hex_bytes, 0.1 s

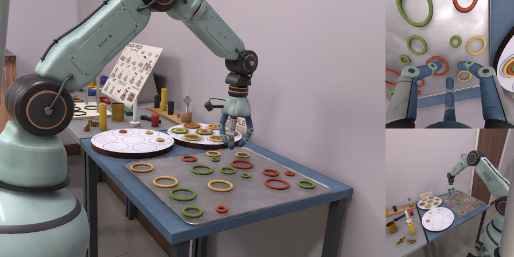R 145 351 1150, -1 100 1, 28 0 96, 36, tips 0 -26 147, 23 13 147, -22 13 147. Base. Camera 419, 1 26 96, 100 -5 0

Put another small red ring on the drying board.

6CC7CC7FE80D803885BEA800800800800800800800800800800800800
